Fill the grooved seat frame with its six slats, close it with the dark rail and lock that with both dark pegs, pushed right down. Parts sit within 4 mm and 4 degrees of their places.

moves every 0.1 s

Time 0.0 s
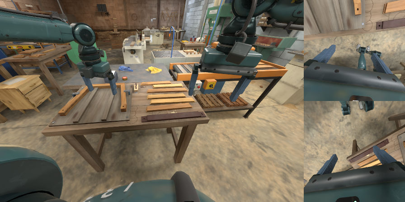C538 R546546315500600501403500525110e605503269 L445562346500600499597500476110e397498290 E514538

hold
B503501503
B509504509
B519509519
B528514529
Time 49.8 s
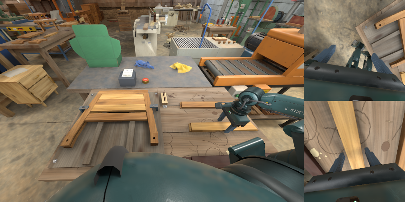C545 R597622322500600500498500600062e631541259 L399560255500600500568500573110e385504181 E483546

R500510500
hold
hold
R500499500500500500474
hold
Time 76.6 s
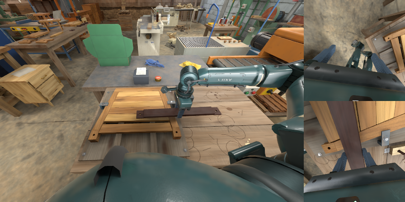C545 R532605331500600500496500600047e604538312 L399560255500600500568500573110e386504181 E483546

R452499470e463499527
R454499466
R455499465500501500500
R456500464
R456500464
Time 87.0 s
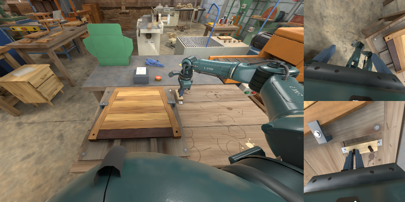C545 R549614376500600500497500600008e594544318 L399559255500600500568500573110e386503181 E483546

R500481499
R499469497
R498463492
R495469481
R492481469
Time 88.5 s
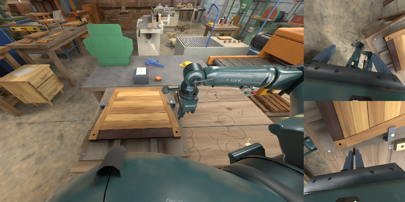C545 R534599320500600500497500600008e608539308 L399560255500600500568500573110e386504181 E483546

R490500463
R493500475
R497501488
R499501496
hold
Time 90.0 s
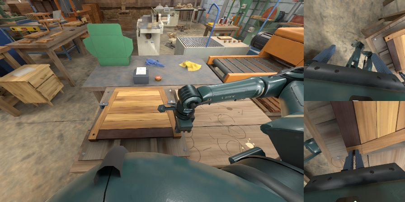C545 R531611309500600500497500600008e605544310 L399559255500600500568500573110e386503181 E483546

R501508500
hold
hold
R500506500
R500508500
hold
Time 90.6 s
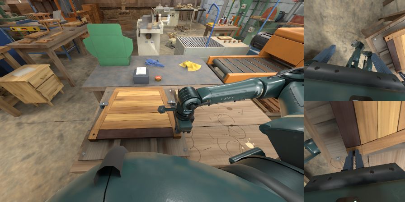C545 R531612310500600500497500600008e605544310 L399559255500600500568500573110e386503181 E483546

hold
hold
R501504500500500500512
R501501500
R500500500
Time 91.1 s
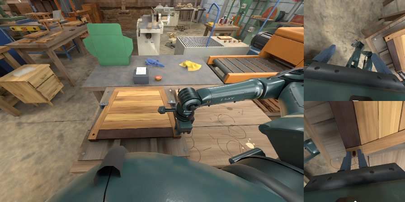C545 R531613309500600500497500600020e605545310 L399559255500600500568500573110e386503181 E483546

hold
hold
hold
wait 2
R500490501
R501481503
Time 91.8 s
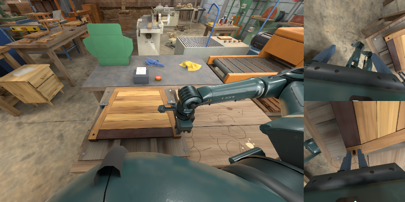C545 R531610310500600500496500600020e605544310 L399559255500600500568500573110e386503181 E483546

R503477512
R505479524500500500503
R508488539e506491496
R511496549e502494498
R512500554e499496501
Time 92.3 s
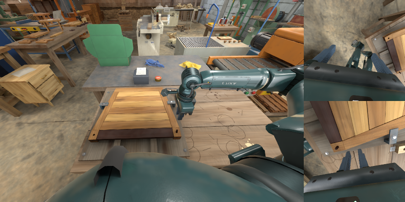C545 R535604328500600500497500600023e607540308 L399560255500600500568500573110e386504181 E483546

R512500554500500500500e496497504
R512500554
R512500554
R512500554
R512501554
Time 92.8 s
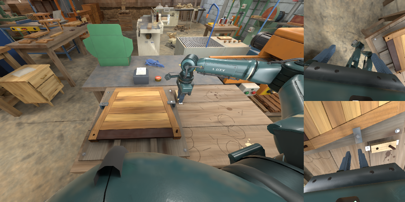C545 R541603356500600500497500600023e603540312 L399560255500600500568500573110e386504181 E483546

R512503554
R511506553
R511509553
R511511551
R508510539
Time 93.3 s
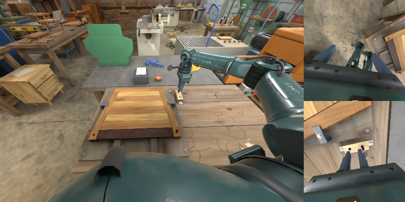C545 R547607381500600499497501600023e590542320 L399560255500600500568500573110e386504181 E483546

R505508527501500501500
R502505514
hold
hold
hold
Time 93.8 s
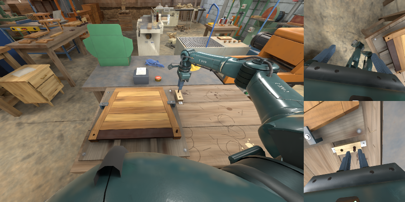C545 R549609389499600500496500600023e585544323 L399560255500600500568500573110e386504181 E483546

R500506500
R500513501
R500516500
R500514500
R500508500
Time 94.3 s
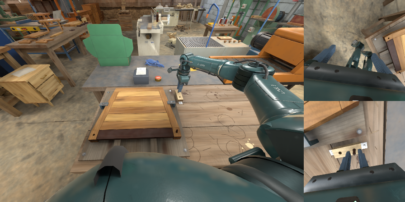C545 R549615389500600500497500600023e584546323 L399560255500600500568500573110e386504181 E483546

R500503500
hold
R500500500500500500477
hold
R500500500
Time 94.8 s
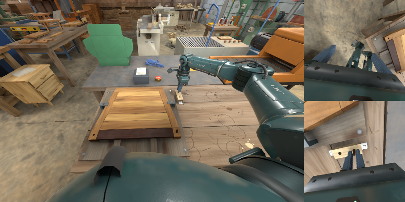C545 R549615389500600500496500600009e583546323 L399560255500600500568500573110e386504181 E483546

hold
hold
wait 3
R500490500
R500479500
R497467498
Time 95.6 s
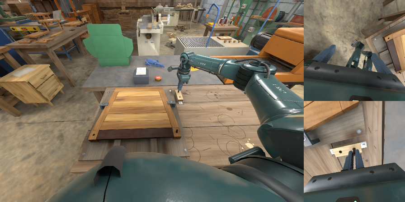C545 R549611389500600500496500600008e584545323 L399560255500600500568500573110e386504181 E483546

R492463494
R482469487e503482501
R472482479499500499500e500487500
R462492473e498495500
R457498469
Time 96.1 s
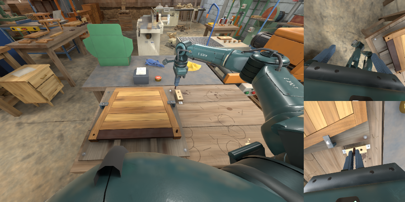C545 R537598381500600500497500600008e585538323 L399560255500600500568500573110e386503181 E483546

R456501468
R456500468
R455500468
R455501468
R455501469500500500500
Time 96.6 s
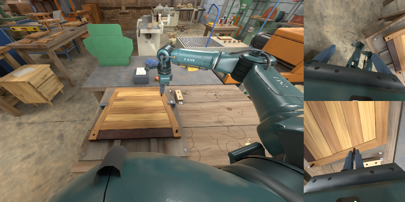C545 R516598365500600500497500600008e578539326 L399560255500600500568500573110e386504181 E483546

R456500468
R456500468
R455500468
R456501469
R456501469e463497504
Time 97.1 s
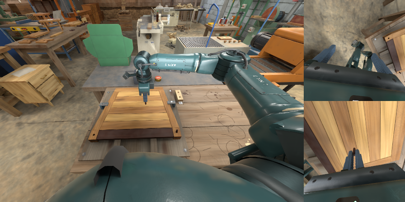C545 R489599347500600500497500600008e563539329 L399560255500600500568500573110e386504181 E483546

R456501468e461497502
R455500469
R455500468
R456500469
R456500469
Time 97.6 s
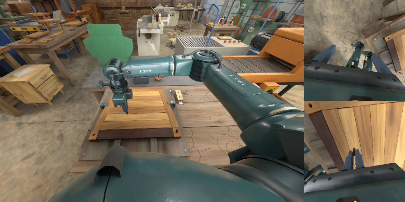C545 R466599330500600500497500600008e541539328 L399560255500600500568500573110e386504181 E483546

R455500468
R455500468
R455500468
R456500469
R458500470
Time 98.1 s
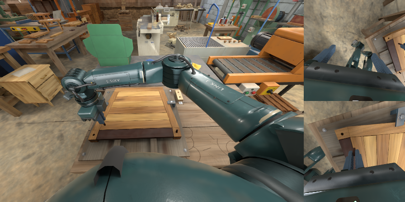C545 R442599313500600500497500600008e517540320 L399560255500600500568500573110e386503181 E483546

R467500477
R477500484
R489500492
hold
hold
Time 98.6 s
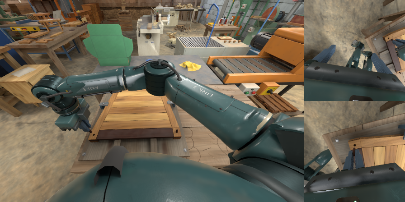C545 R431599305500600500497500600008e506540313 L399560255500600500568500573110e386504181 E483546

R500500501
hold
R500502500
R500509501
R499515502
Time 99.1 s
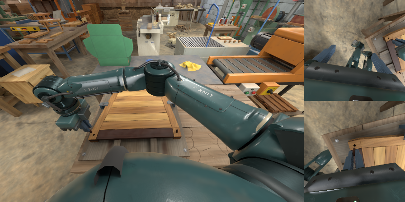C545 R431600305500600500497500600008e506541313 L399560255500600500568500573110e386504181 E483546

R499516501
R500515500
R500515500
R500516500
R500518501
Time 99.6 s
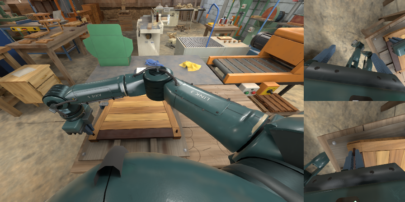C545 R431607306499600500496500600008e506545312 L399560255500600500568500573110e385504181 E483546

R500521501
R500516501
hold
hold
hold
R500507501
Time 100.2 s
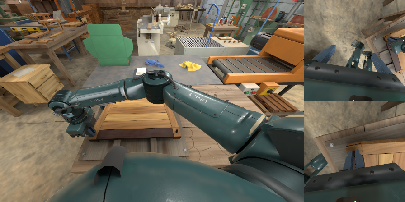C545 R431612306499600500496500600008e505547312 L399560255500600500568500573110e385504181 E483546

R500509501
hold
R500508501
hold
hold
R500504501500500499512
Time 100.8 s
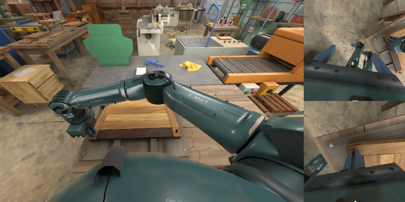C545 R431613306499600500496500600008e505547312 L399560255500600500568500573110e385504181 E483546

R500502501
hold
hold
hold
hold
hold
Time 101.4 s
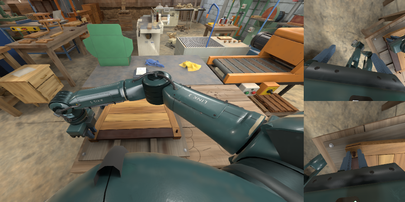C545 R431613306500600500496500600020e505547311 L399560255500600500568500573110e386504181 E483546

hold
R501492500
R501483500
R503473500
R507467500500500500540
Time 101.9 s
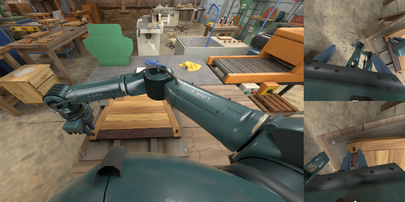C545 R432607306500600500496500600020e506544313 L399560255500600500568500573110e386504181 E483546

R519467501
R530471501
R536474502
R536476501500500500500
R529481501
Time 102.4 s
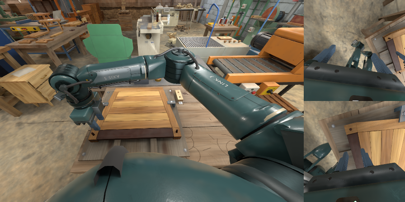C545 R448590306499600500496500600043e520535322 L399560255500600500568500573110e386504181 E483546

R519487500
R510494500
hold
hold
hold
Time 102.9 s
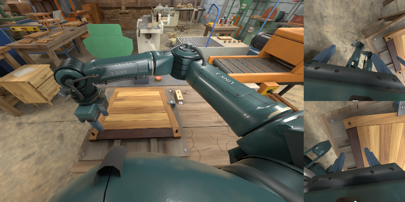C545 R451588306500600500496500600060e525533324 L399560255500600500568500573110e386504181 E483546

hold
hold
hold
hold
hold
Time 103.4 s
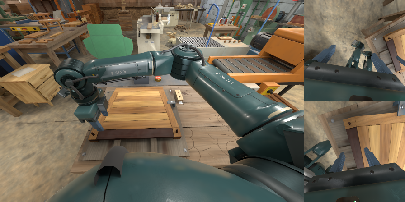C545 R451588306500600500496500600060e525533324 L399560255500600500568500573110e386504181 E483546

hold
hold
hold
hold
hold
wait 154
done
